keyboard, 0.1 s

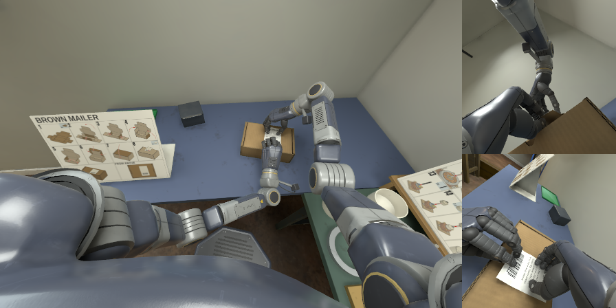R 197 550 474, -1 100 -5, -96 0 29, 29, tips 15 25 125, 21 69 125, 4 69 125, -12 70 122, -27 72 109. L 186 547 409, 10 34 93, -7 94 -34, 0, tips 15 -40 123, 21 -51 125, 4 -53 124, -13 -49 121, -27 -51 109. Base. Head 12 57. Camera 1427, 0 84 54, 100 0 0

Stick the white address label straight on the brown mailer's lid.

R> f3 L> s1
